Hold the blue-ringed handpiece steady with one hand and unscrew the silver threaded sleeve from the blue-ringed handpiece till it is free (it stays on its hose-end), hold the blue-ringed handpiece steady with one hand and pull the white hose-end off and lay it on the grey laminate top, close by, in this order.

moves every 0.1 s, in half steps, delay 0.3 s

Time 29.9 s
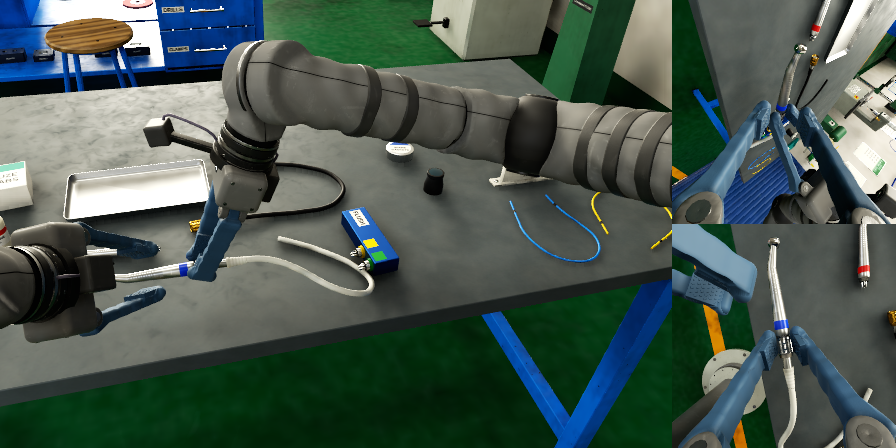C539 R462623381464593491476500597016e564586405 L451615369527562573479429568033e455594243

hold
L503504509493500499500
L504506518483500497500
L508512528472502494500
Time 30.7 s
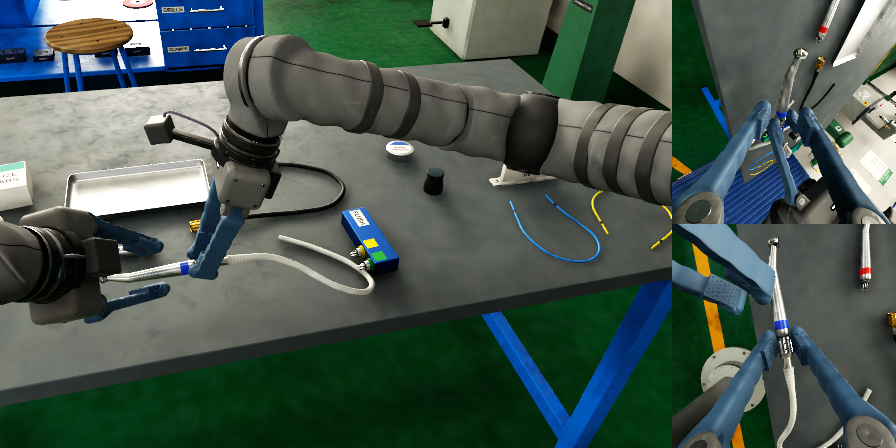C539 R463623380464593491474500597016e564586405 L452616373529569567478437574033e455591249

L508522517463500491500
L507518513
L507516510
L504512504494500500500
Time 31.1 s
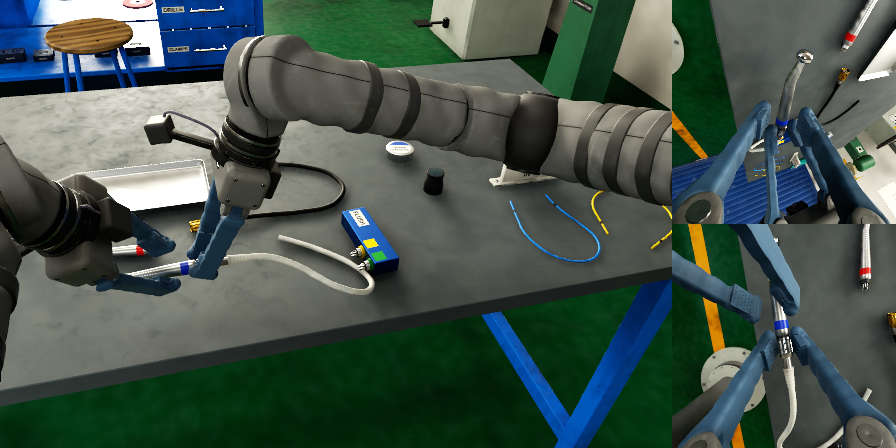C539 R463623380464593491474500597016e564586405 L454620377534581548476459588033e455580265

hold
hold
hold
hold
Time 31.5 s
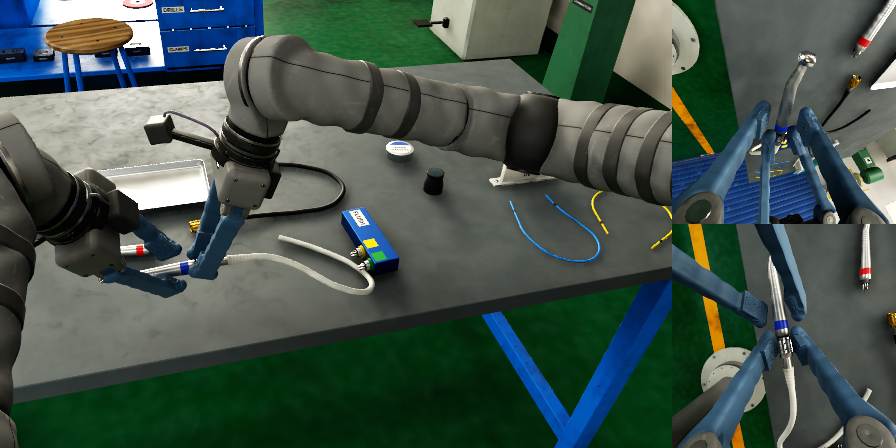C539 R463623380464593491474500597016e564586405 L455623378536584541475466591033e457577272

L501500501501500501466
hold
L500500500
hold
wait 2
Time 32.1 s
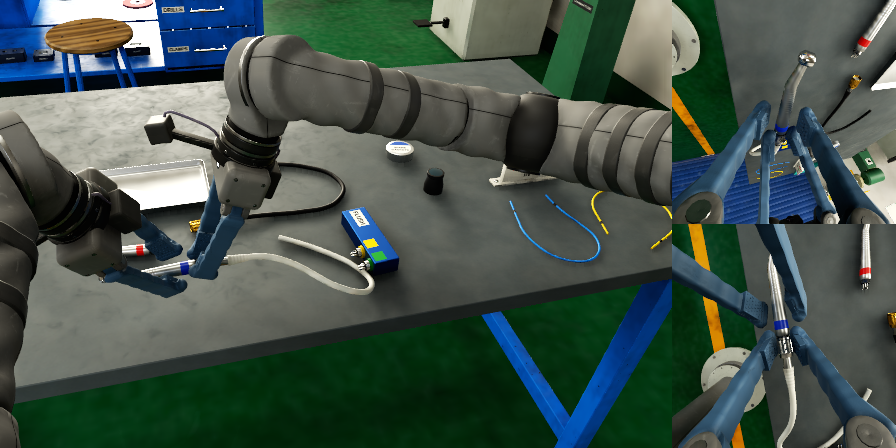C539 R463623380464593490474500597016e564586405 L455623379535584541475466591033e457577272

hold
hold
hold
hold
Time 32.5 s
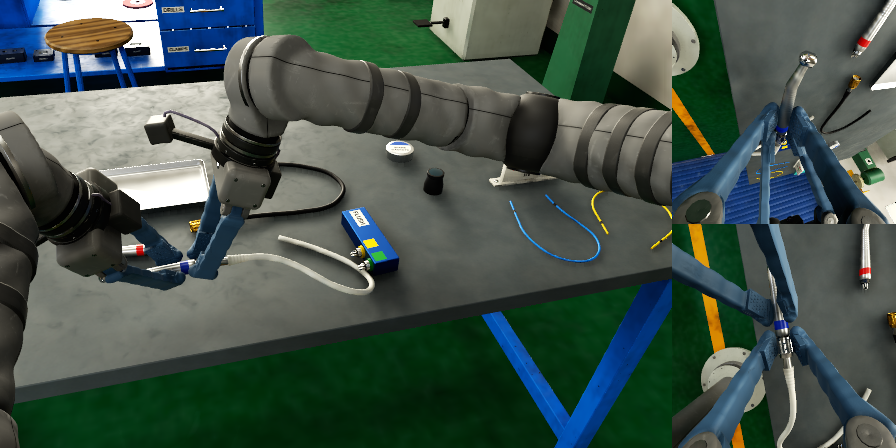C539 R463623380464593490475500597016e564586405 L455623379535584542475465590013e457577272

R500500500500500500513
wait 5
R500500500489500500500
R501500499469502497500
R504502499442504492500
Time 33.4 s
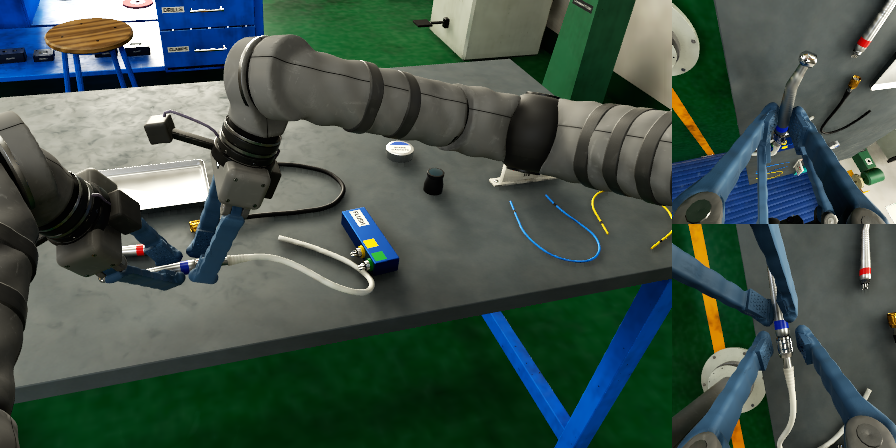C539 R463623380464593490475500597029e564586405 L455623378535584542475465591013e457577272

R506500497419504489500
R507498499404506485500
R506496497395508485500
R506496497400510484500
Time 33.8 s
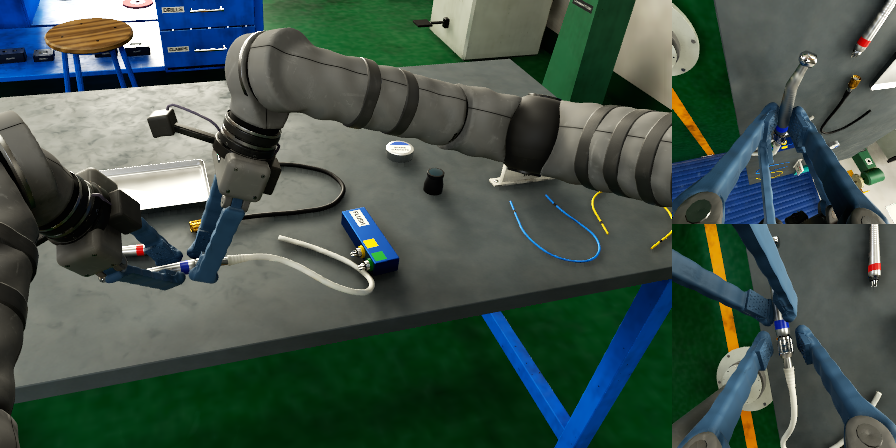C539 R463623380466591478475514596029e565587405 L455623379535584542475465591013e457577272

R504496499411510487500
R503496500435508491500
R503496500462504495500
R500498500483502497471
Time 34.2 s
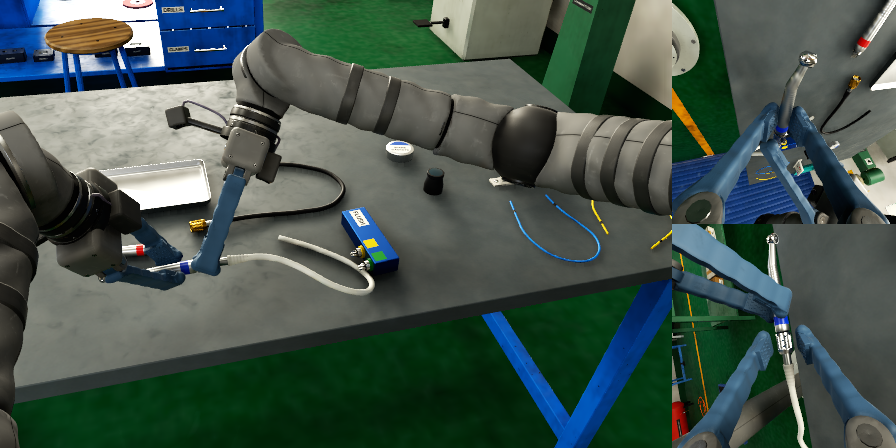C539 R464623380471569434483565574029e563590402 L455623378535584542475465591013e457577272

hold
hold
R500500500
hold
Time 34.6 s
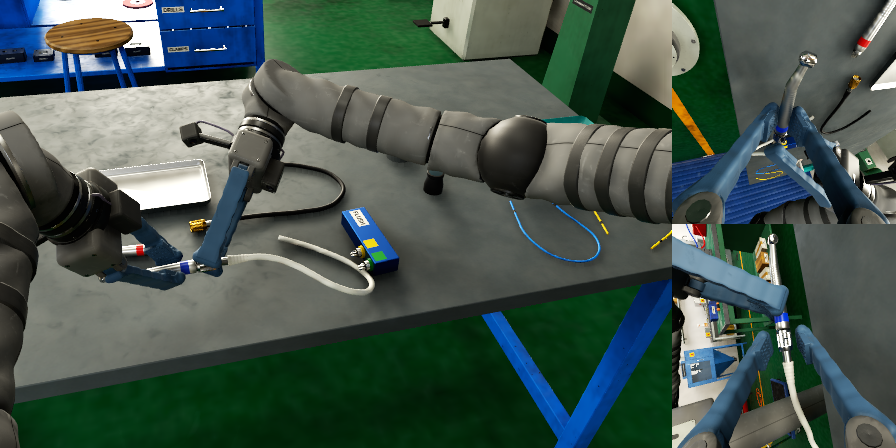C539 R465622380471548417488584553029e560591399 L455623379535584542475465591013e457577272

hold
hold
hold
R501500501518500504500
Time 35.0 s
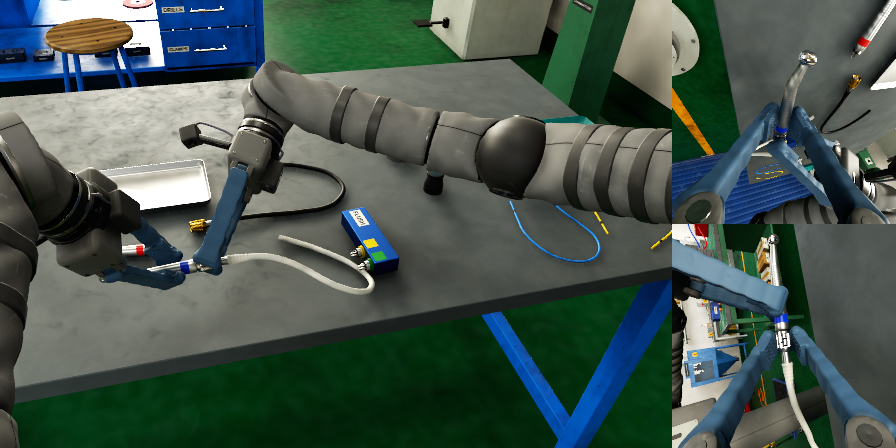C539 R465622380472548417488584553016e559591399 L455623379535584542475465591013e457577272

R501500501537500509500
R501502501561498516500
R500502503575498519500
R501502504583496522500e545502529
R501500504586496525500
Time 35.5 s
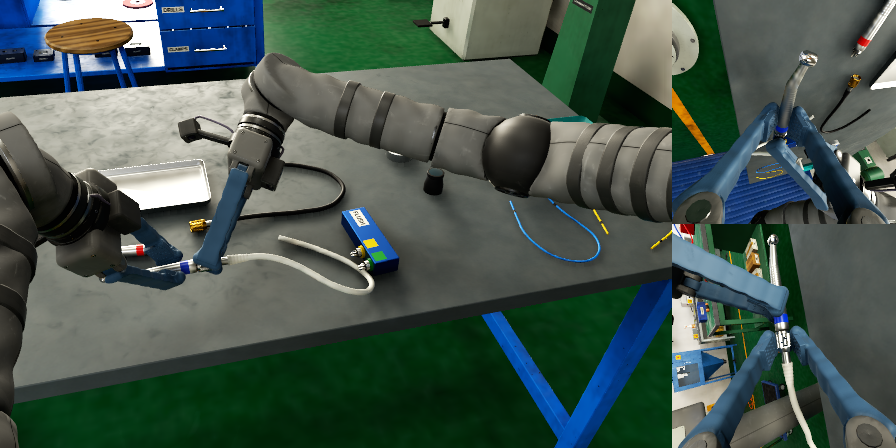C539 R465622380470557423486577563016e561591400 L455623379536584542475465590013e457577272

R500500506586496525500
R500500506588496523500
R500498506588496523500
R500498506588496523500
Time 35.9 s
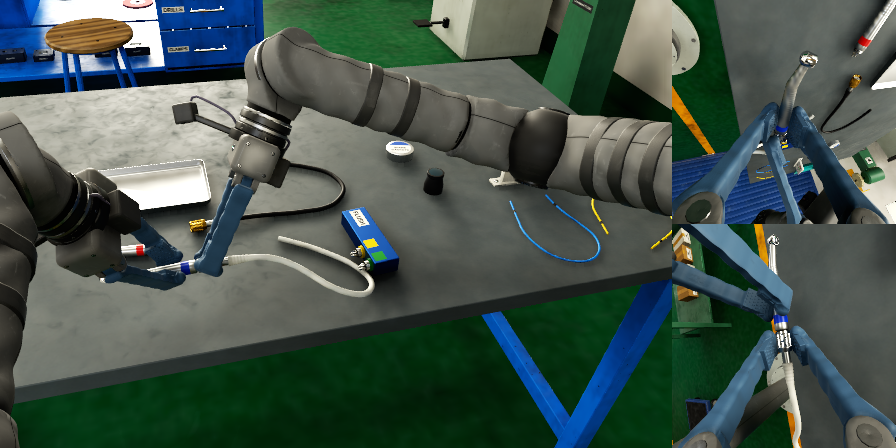C539 R465623380463582457478538590016e569591405 L455623378536584541475466591013e457577272

R500498506588496523500
R499496504588496523500
R499496504588496523500
R499494504588496523500
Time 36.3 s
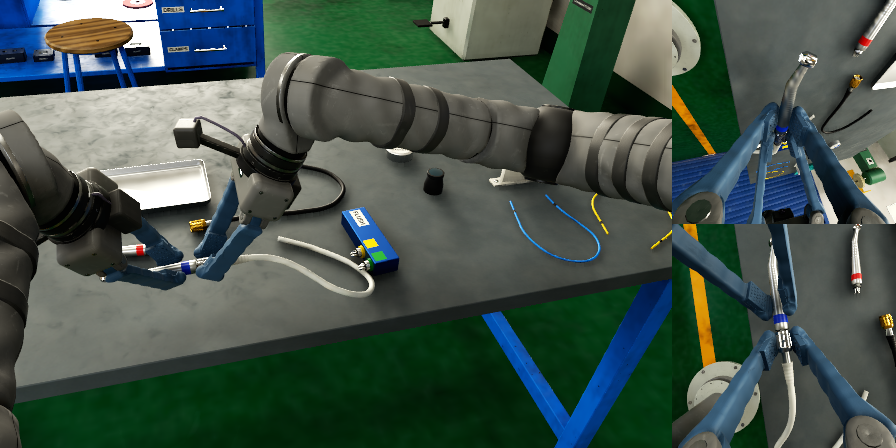C539 R465623381451587500475486596016e572591407 L455623379536584541476466591013e458577273

R499494504588496523500
R500494503588496523500
R500494503589498522500
R500492503589498522500
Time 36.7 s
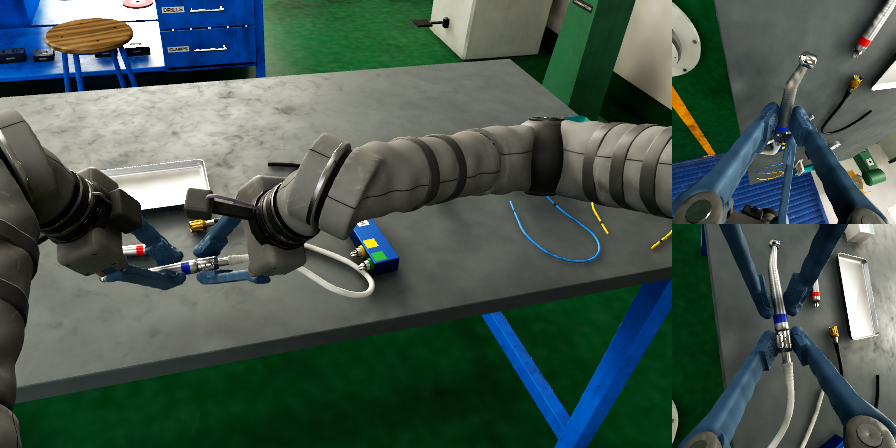C539 R464623381440570539478439576016e570594405 L455623379535584541476466591013e458577273

R501492501589498522500
R500492500586498522500e482516476
R501494499576498520500
R500494497564498516500
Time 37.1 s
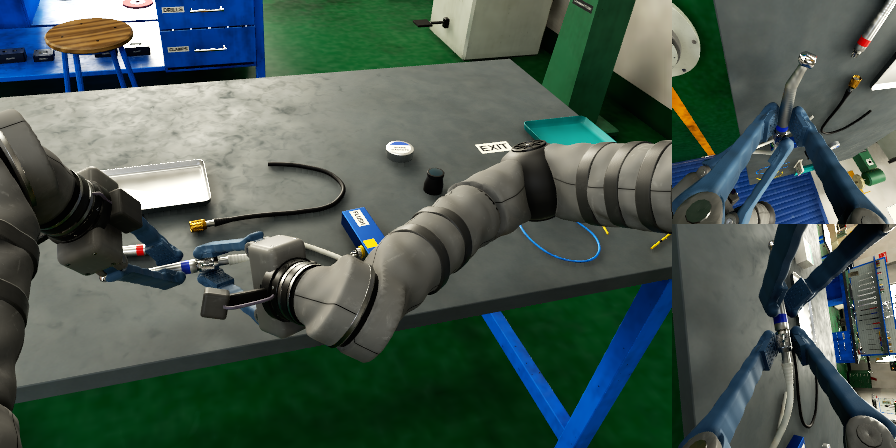C539 R464622382432534565488408536016e567600400 L455623379535584541476466591013e458577273

R501494499541498510500
R500496500521498504513
hold
hold
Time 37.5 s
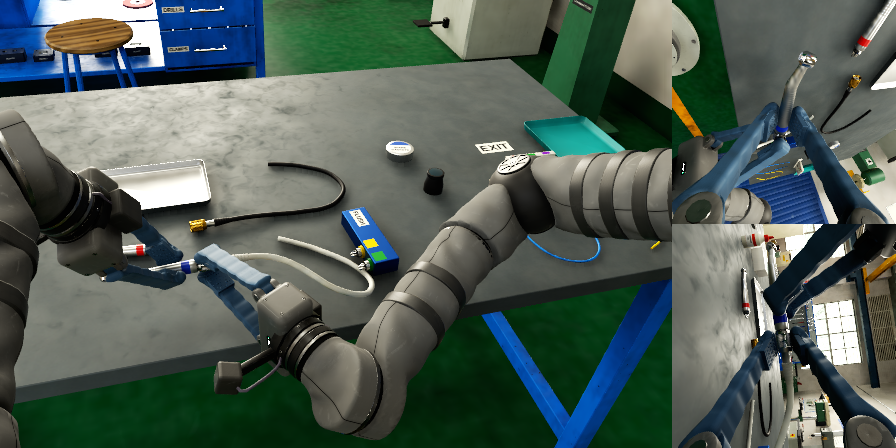C539 R464622382430497571499400495016e564602396 L455623379535584541475466591013e457577272

hold
hold
hold
R499500501496502499500
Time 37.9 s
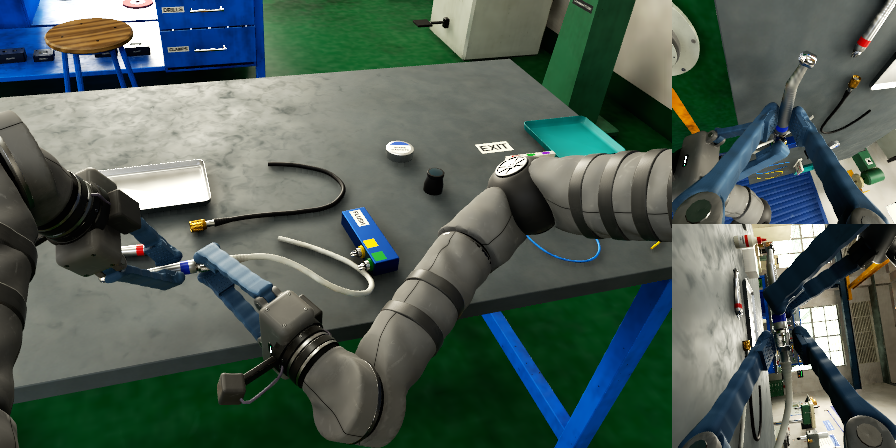C539 R464621382429492570500401489029e564602396 L454623378535584542475466591013e457577272

R499502501476502493500
R500504500451502487500e510492513
R500504503420504478500e517486523
R500506500397504472500e521478530
R500504497383504469500e522470534
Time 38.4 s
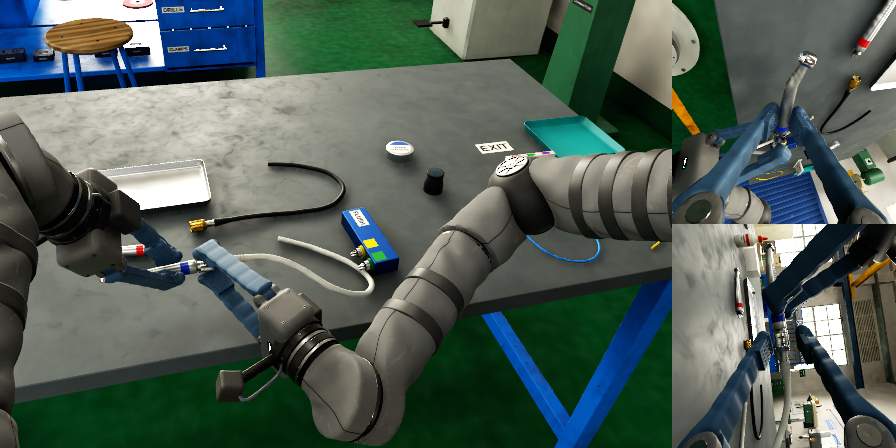C539 R464621382430496571499400493029e564603396 L455623378535584542475465591013e457577272

R501504493376502468500e524462538
R501502490373502468500e525456540
R503500489373502468500
R503498489373504468500
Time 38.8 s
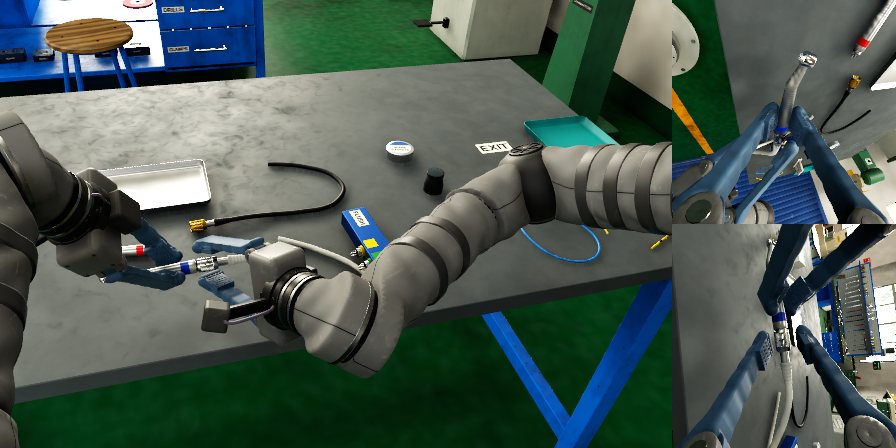C539 R464623383434540563486411542029e567600400 L455623378535584542475465591013e457577272

R503496489372504466500
R501494490370504468500
R501492493370504468500
R500492494372504469500
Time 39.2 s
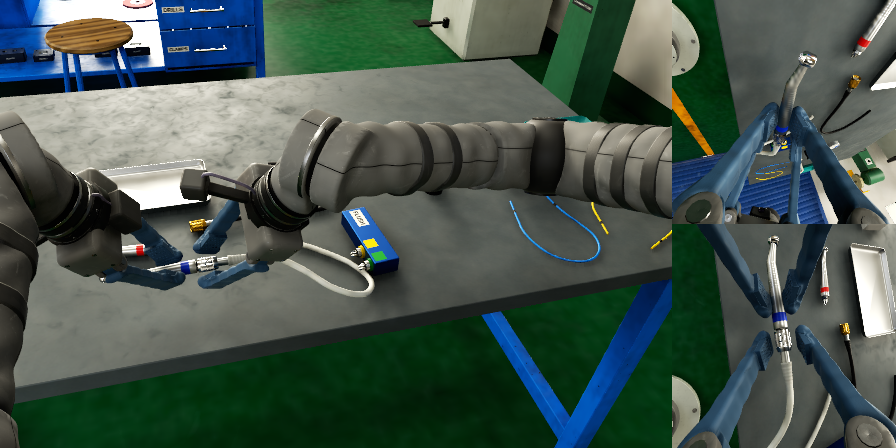C539 R465624382447582520475463589029e571593406 L455623378535584542475465591013e457577272

R500492494373506471500
R500492494387506474500
R500492494407504479500
R499494496439502487500
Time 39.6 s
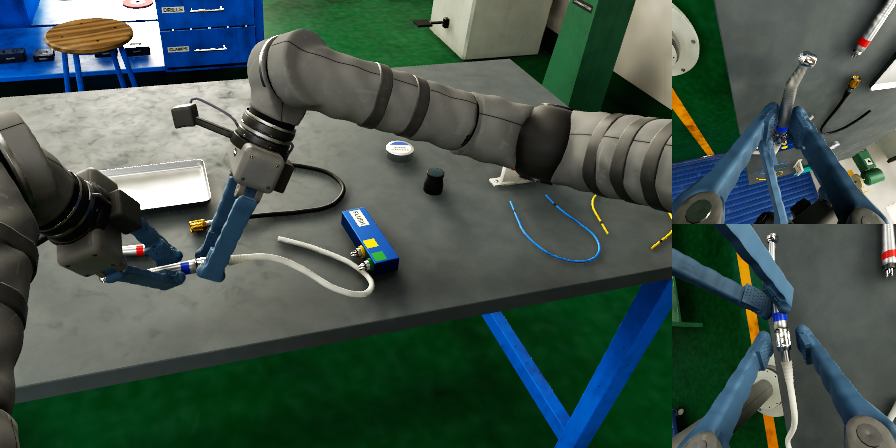C539 R465623380464583458478536591029e570590406 L455623379535584542475465591013e457577272

R499496499469502494471
hold
hold
hold
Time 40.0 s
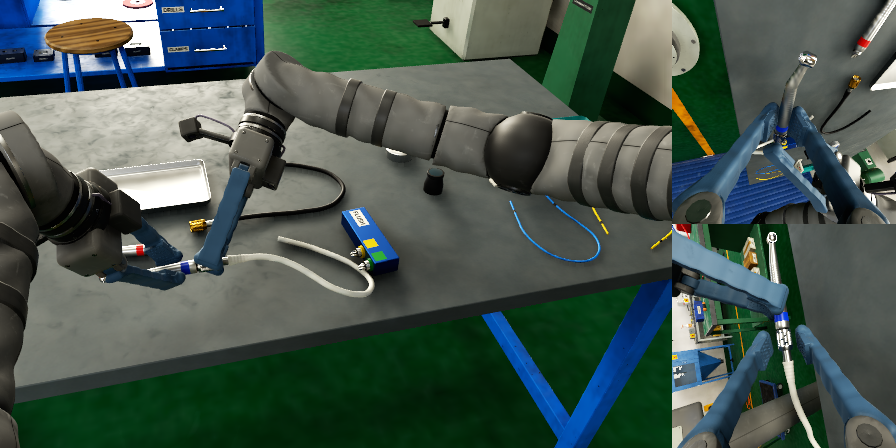C539 R465622380471553420487581558029e561591401 L455623379535584542475466591013e457577272

hold
hold
hold
hold
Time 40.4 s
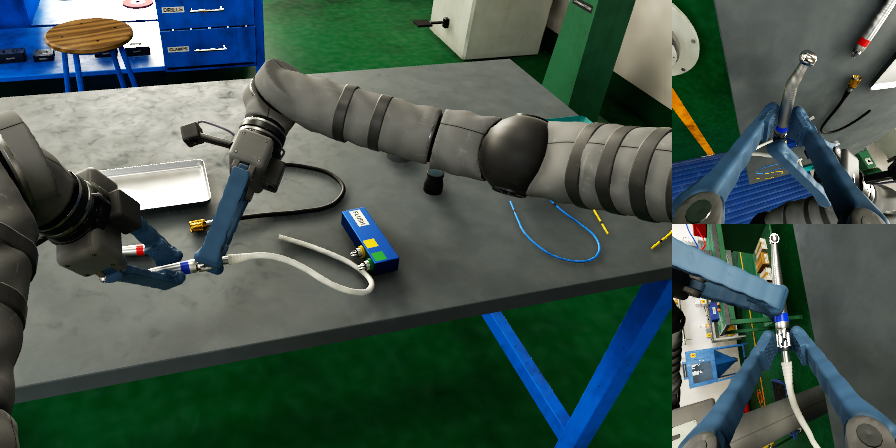C539 R465622380471549418488584554017e560591400 L455623379535584542475465591013e457577272

R500502500523498506500
R499504501548498512500
R499504501582496520500e552502533
R499504504603496528500e555500536
R499502504616496532500e549498530
R499502507620496533500e535496521
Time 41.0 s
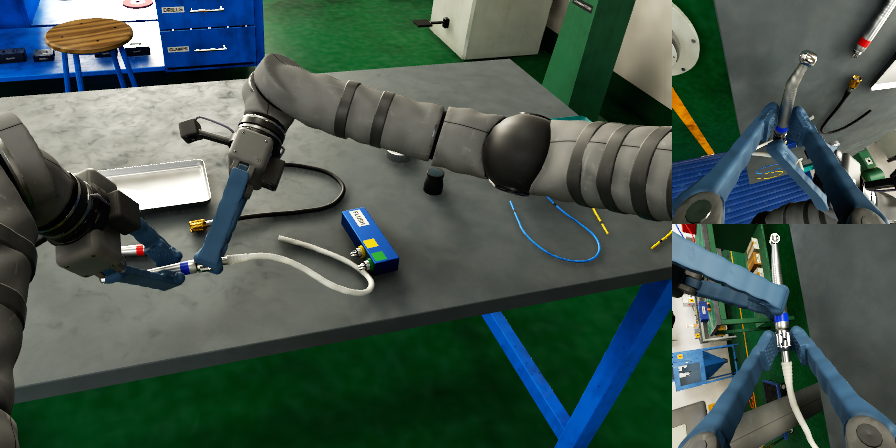C539 R465622380471557423486577562016e562591401 L455623378535584542475466591013e457577272

R499500507623494533500e518500510
R499498507623494533500
R497496506624492535500
R496492504624492535500 L499498501501498499500
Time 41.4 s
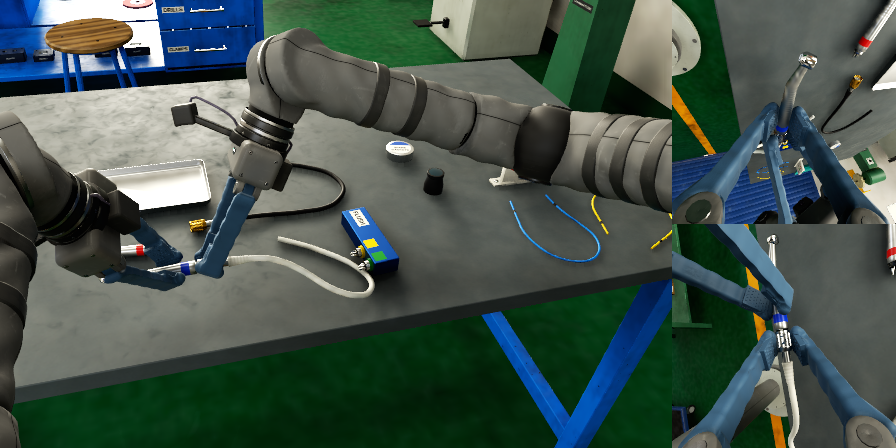C539 R465623380460586469477523594016e571590407 L455623378536584541476466591013e458577273

R496492504626494534500
R497490503626494534500
R499488501626494534500e473542459 L500500500
R499488499623494531500e475532463
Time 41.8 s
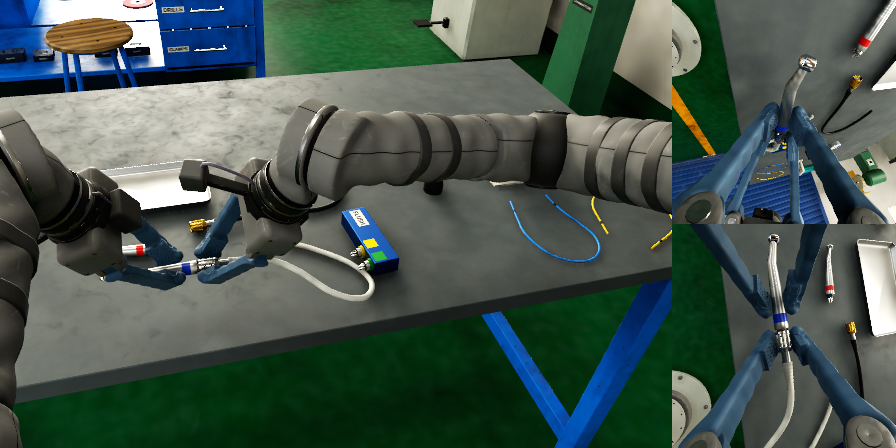C539 R465624382444578529476452584016e570593406 L455623378535584541476466591013e458577273

R499488496610496529500e475522469
R500490494592496522500
R500490494559496515500
R500494494530496507513
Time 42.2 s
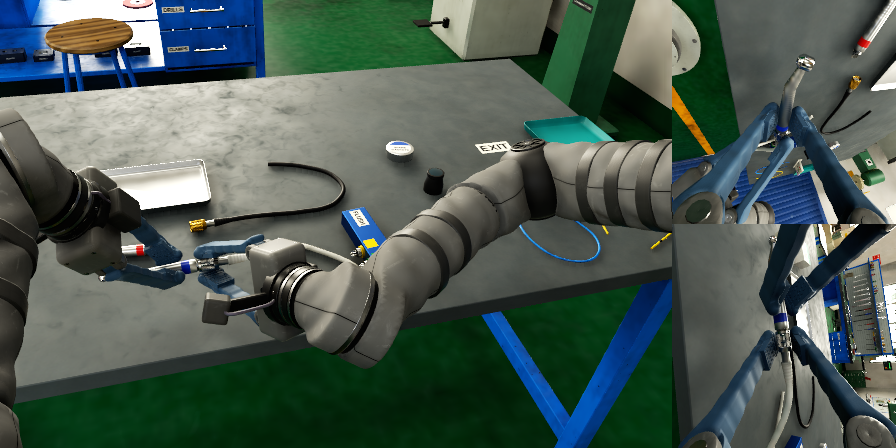C539 R464623382432530567489406531016e566600399 L455623379535584541475466591013e458577273

R499496496511498503500
hold
R499498499
hold
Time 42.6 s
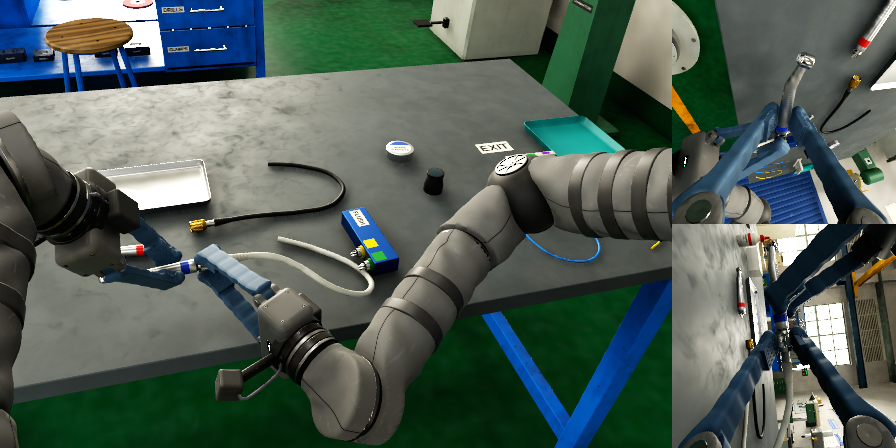C539 R464622382430494571499400491016e564602396 L455623378536584541475466591013e457577272

hold
R500500500496500499500
R501502501476502493500
R500502503449502485500
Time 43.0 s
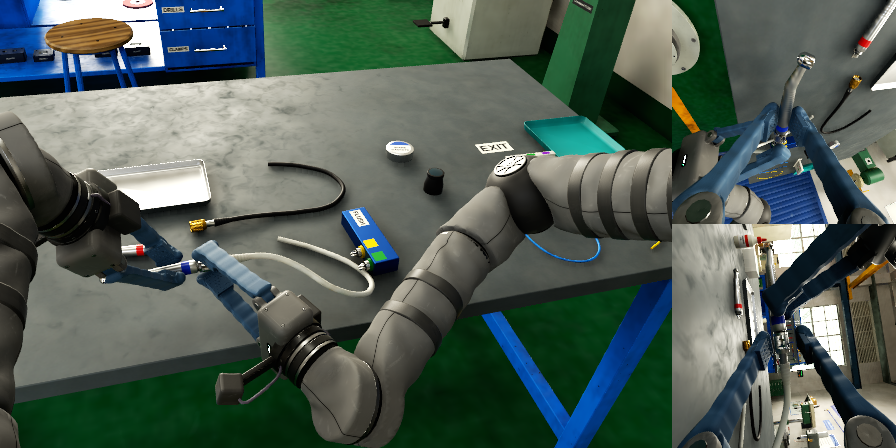C539 R464621382429492570500401489029e563602395 L455623378535584541475466591013e457577273

R500504503420504478500e518484524
R500506500397504472500e521474530
R501506496383504469500e521466536
R501504493376504468500e524460538
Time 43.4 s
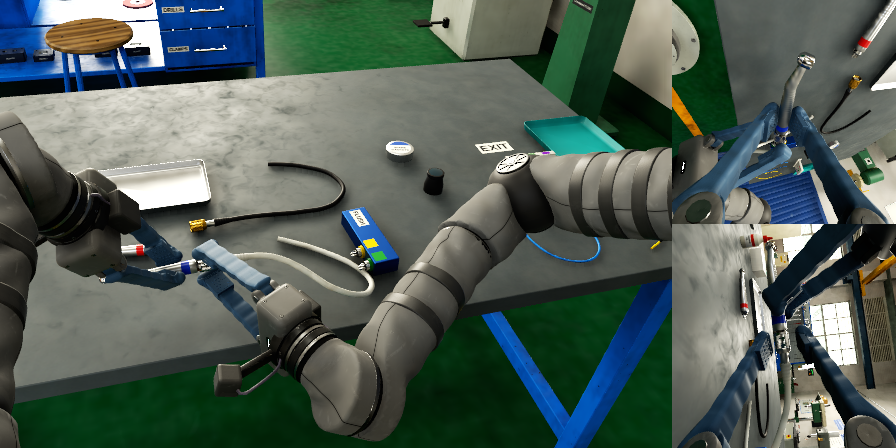C539 R464622382430503571496400500029e564602396 L455623379535584542475466591013e457577273

R501502490373502468500e525454540
R503500489373502468500
R503498489372504466500
R503496489372504466500
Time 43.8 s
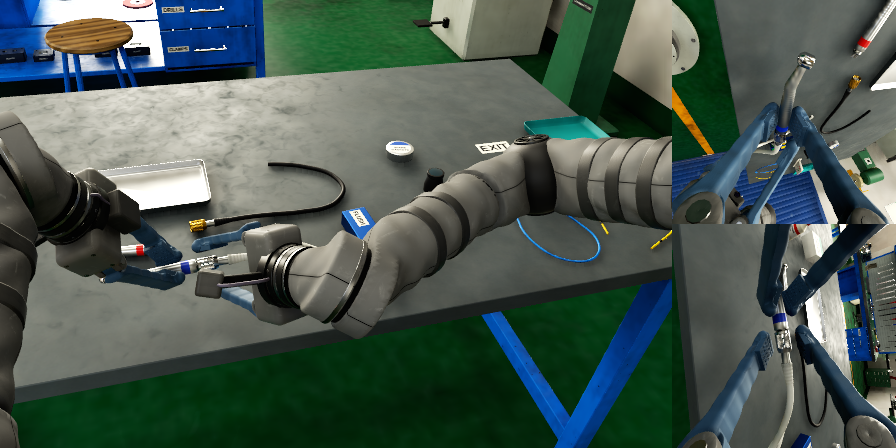C539 R464623383437554555482420558029e568597402 L455623379535584542475466591013e457577272

R501494490370504468500
R501492493372504469500
R500492494372506469500
R500492494374506469500
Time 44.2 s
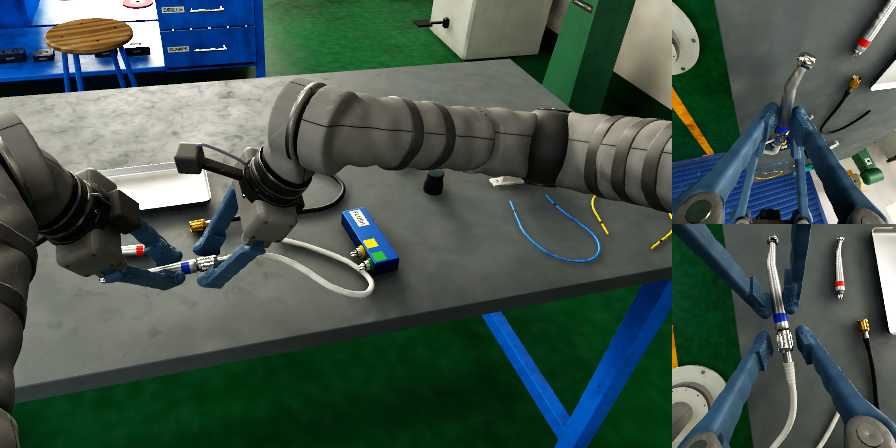C539 R465624381452587504474481595029e571591407 L455623378535584542475466591013e457577272

R499492496387504474500
R499492496407504479500
R499494496439502487500
R500498497468502493471
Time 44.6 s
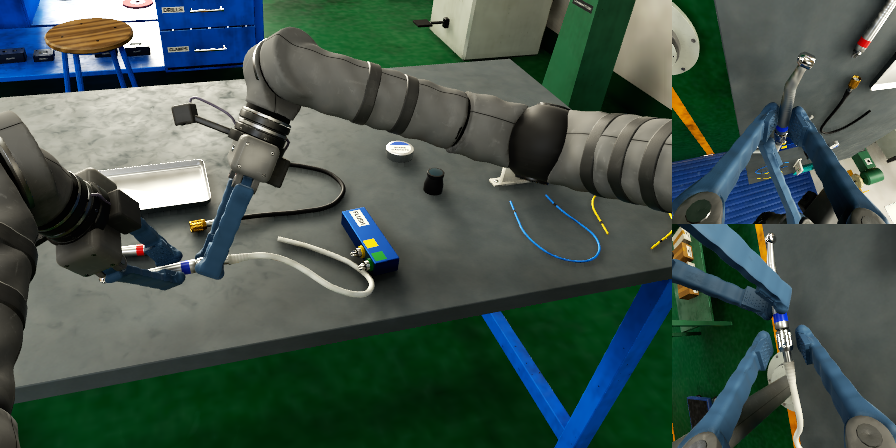C539 R465623380467576444481552583029e568590405 L455623379535584542475466591013e457577272

hold
R500500500
hold
hold
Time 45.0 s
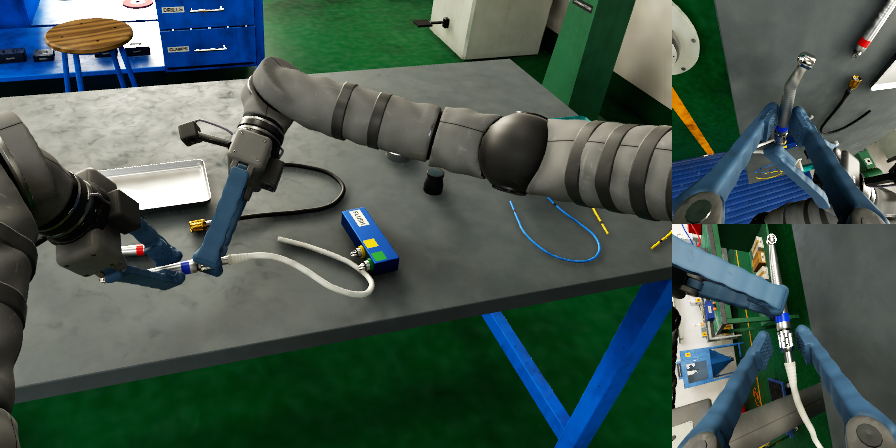C539 R465622380472550418488583554029e560590400 L455623379535584541475466591013e457577273

hold
hold
hold
R500500500524500507500
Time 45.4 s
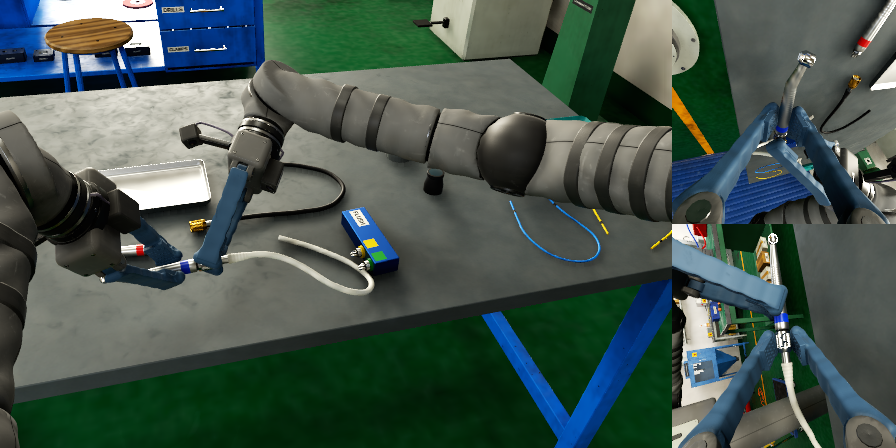C539 R465622380472549417489584553016e559590400 L455623379535584542475466591013e457577272

R500500503551498515500
R501502504583498522500e561504539
R500502506604496529500
R500502506617496533500
R499500507621494535500
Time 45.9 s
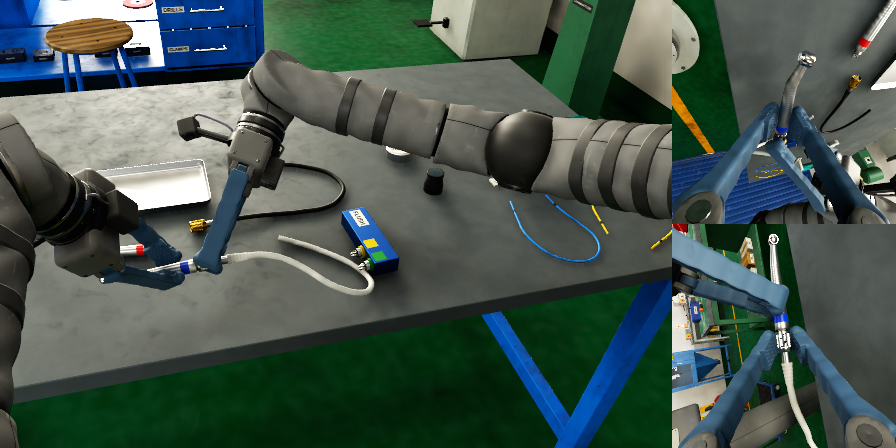C539 R465622380470561426485573566016e562590402 L455623378536583542475466591013e457577272

R499498507623494533500
R499496507623494533500e500506497
R497494506623494533500e487520484
R497492506623494533500
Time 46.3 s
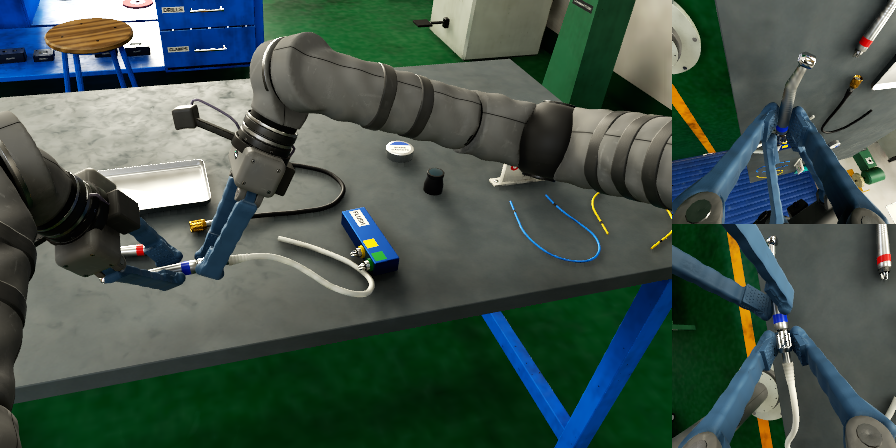C539 R465623381458588477476513596016e571590407 L455623378536584541475466591013e458577273

R497490506624494532500
R497490503626494534500
R499490501626494534500
R500488500624494532500e473536462
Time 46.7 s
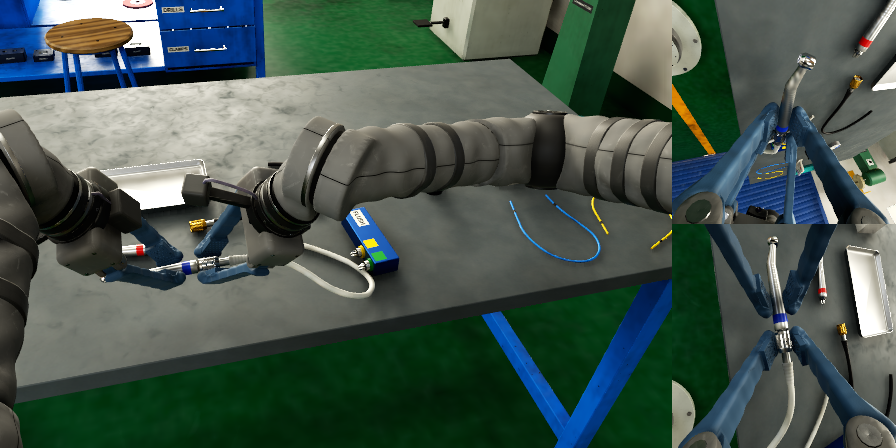C539 R464623382442573536478444580016e570592406 L455623379535584541475466591013e458577273

R500488497612496528500e473524467
R500490494592496522500e476514473
R500492494559498515500
R500494494530498507513
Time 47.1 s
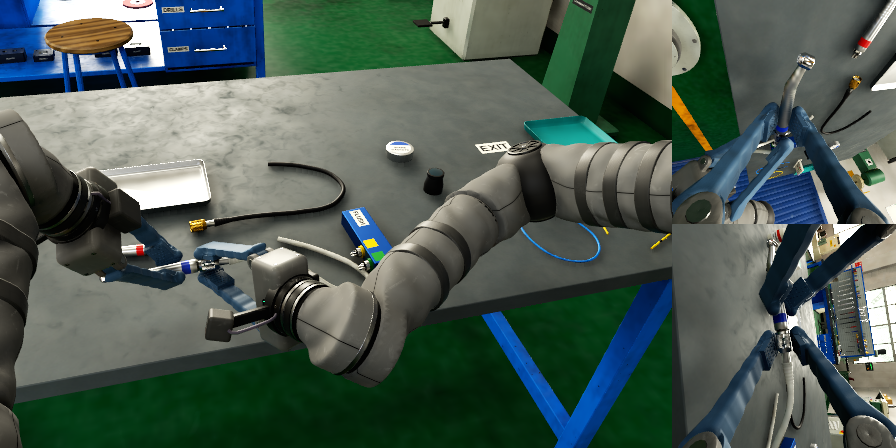C539 R464622382431522569492403523016e566600399 L455623379535584541475466591013e458577273

hold
hold
hold
hold
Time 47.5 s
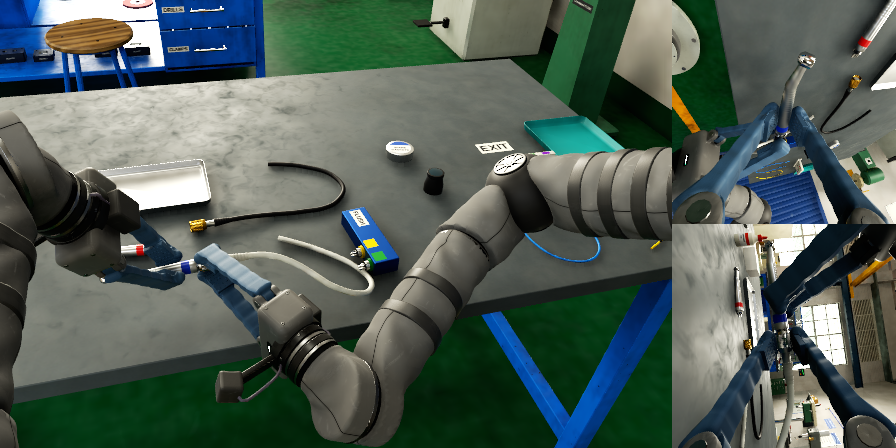C539 R464621382430492571500401489016e563602396 L455623378536584541475466591013e457577272

hold
R501502501496500499500
R500502503476500493500
R500504503451502487500
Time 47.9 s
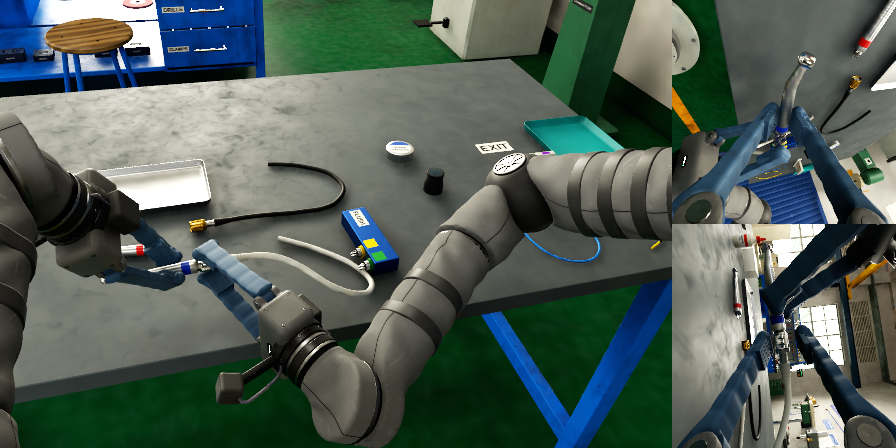C539 R464621382430492570500401489029e563602396 L455623378535584541475466591013e457577272

R500506503420504478500e518484524
R500506500397504472500e521476530
R500504497383504469500e522464537
R501504493376502468500e527458541
